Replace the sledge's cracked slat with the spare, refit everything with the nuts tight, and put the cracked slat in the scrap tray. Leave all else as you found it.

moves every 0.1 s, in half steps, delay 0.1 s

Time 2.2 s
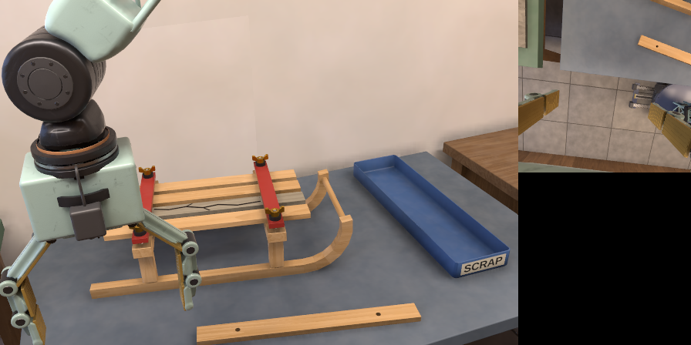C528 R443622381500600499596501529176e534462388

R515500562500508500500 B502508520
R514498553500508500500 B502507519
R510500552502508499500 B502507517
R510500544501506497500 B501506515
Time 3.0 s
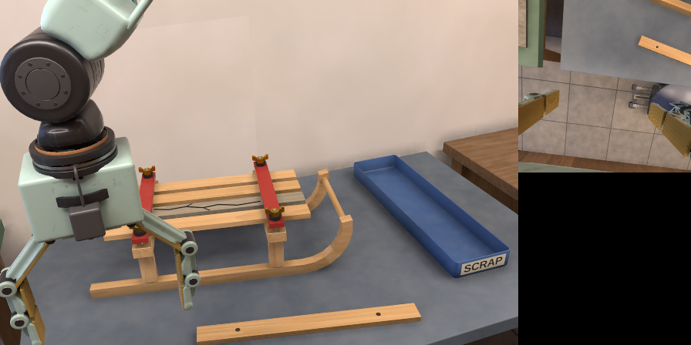C528 R443622381500600500595500530176e532459387

R502500512 B500501504
hold
hold
hold
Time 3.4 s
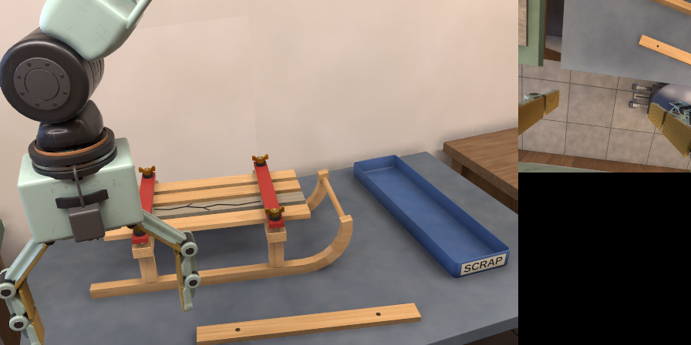C528 R443622380500600500595500530176e532459386

hold
R496502529500516500460
R491506561500532500460
R483508592500548500460
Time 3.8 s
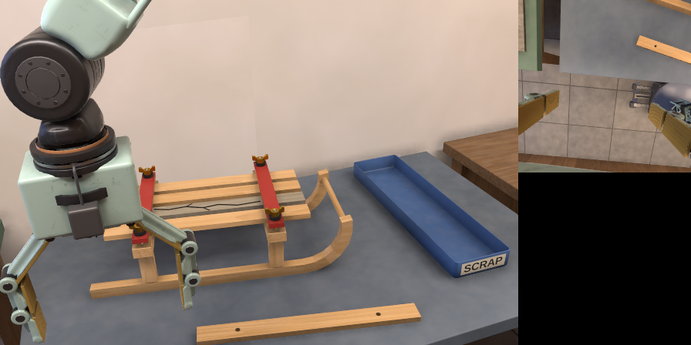C528 R442622384500600500597500523176e531459387

R481510603500556500500
R479510610500558500460
R480510612503560501460
R482510611503560501460
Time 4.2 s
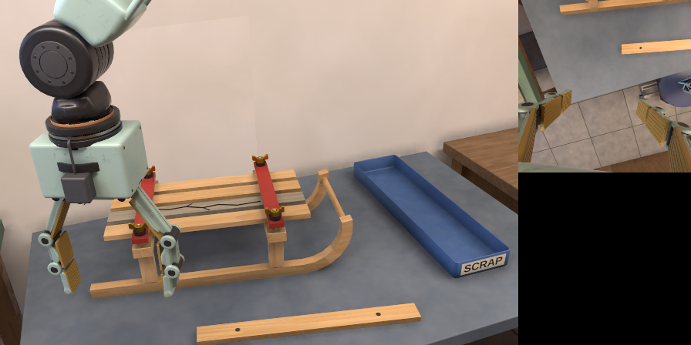C528 R439624406500600498599499483136e528462399

R482510611503560501460
R482512611503558501460
R481512610504558500460
R481510610504560500460
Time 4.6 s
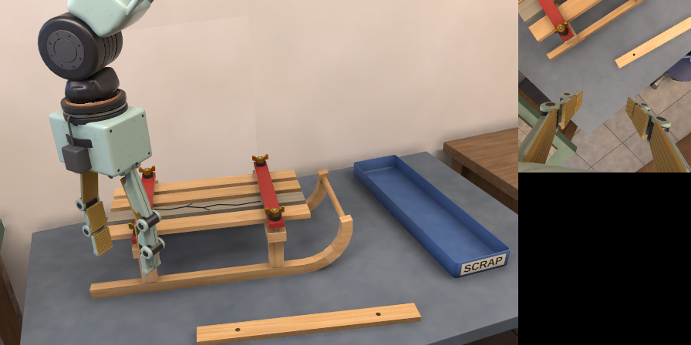C528 R435626429500600498582499443089e525466412

R478510613504560500466
R481510614504560500500
R482510611504558500500
R482510605503556501500
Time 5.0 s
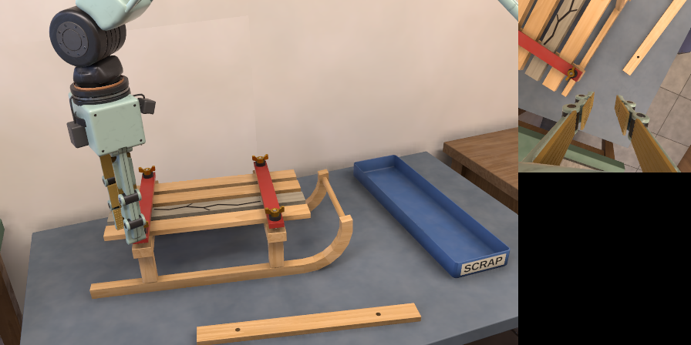C528 R431628452501600499549499413048e521472424

R481510599503552501500
R485508580504542500500
R491504555504530500500
R493502528505516502500
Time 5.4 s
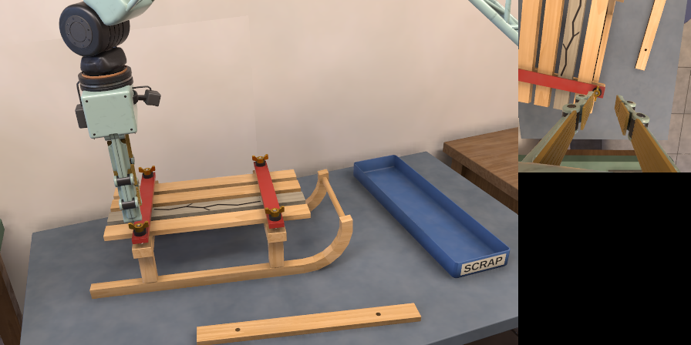C528 R428630471501600498517498401048e518479436

hold
hold
hold
R503518503
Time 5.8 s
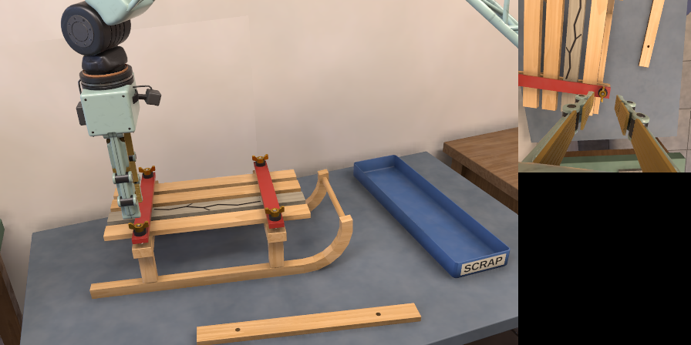C528 R427630473500600500512500401048e518480438

R505534507500500500500
R503550507
R500550504
R500542500
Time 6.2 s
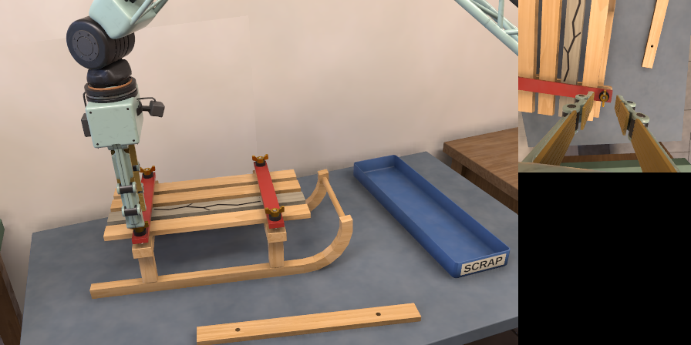C528 R428637474500600500512500401048e516482439

R500532500
R500514500501502502500
hold
hold
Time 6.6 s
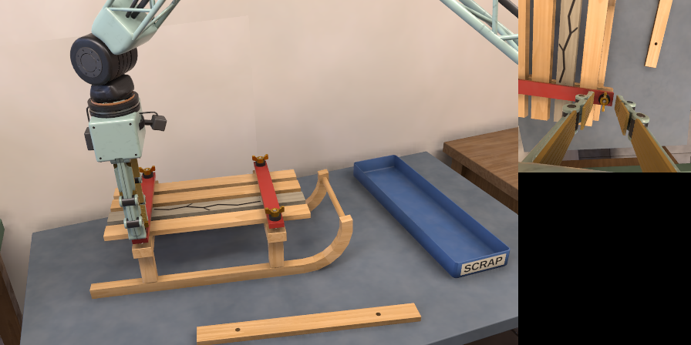C528 R428643475500600500512500401048e514485440

hold
R500500500500496500468
R500500500500488500500
R500500500500462500500
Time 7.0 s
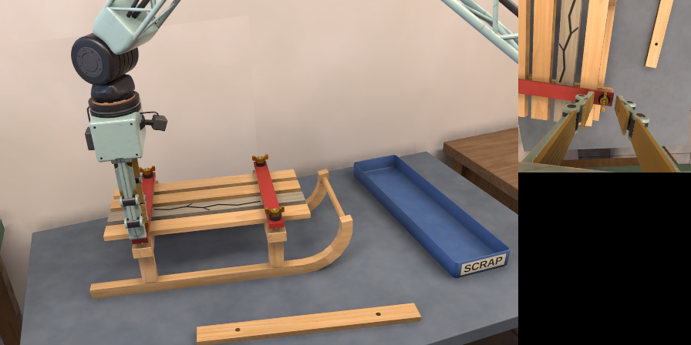C528 R428643475500600500514500401048e514485440

R500500500500434500500
R500498500500418500500
R500498500500414500500
R500500500502414499500
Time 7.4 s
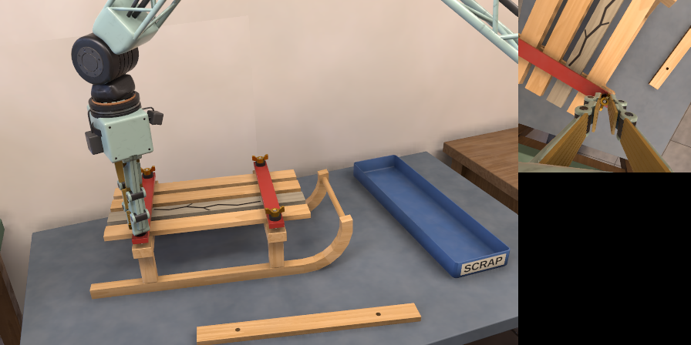C528 R428643475500600500558500418017e514485440

R500500500502414499500
R500500500500416500500
R500500500500416500500
R500500500500414500500
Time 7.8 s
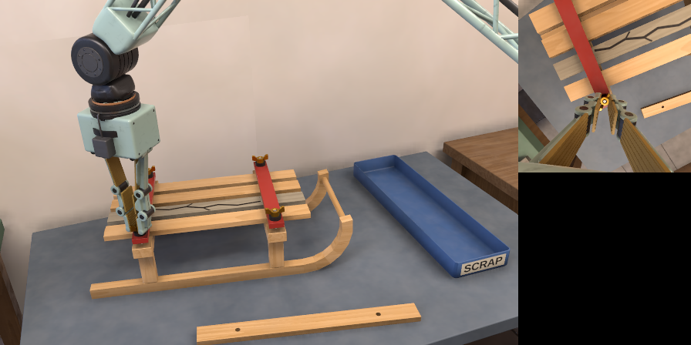C528 R428643474500600500594500467017e514485440

R500498500500414500500
R498498501499416498500
R498498501502416499500
R498500501502414499500
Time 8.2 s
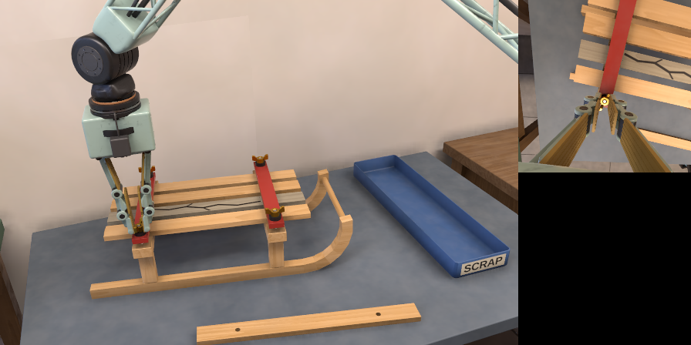C528 R428643475500600500596500528017e514485440

R500500500500414500500
R500500500500416500500
R500500500500416500500
R500500500500414500500
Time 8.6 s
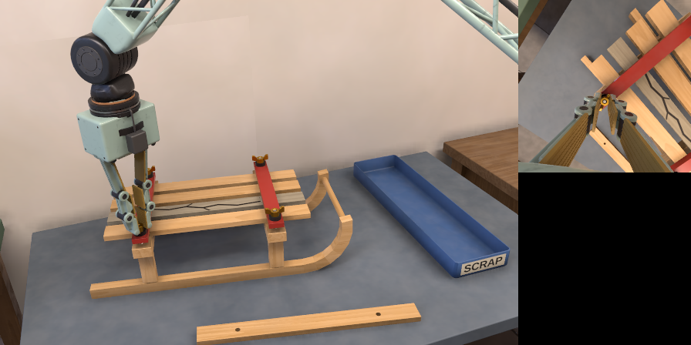C528 R428643475500600500562500579017e514485440

R500500500500414500500
R500500500500416500500
R499500498500416500500
R499500498500416500500
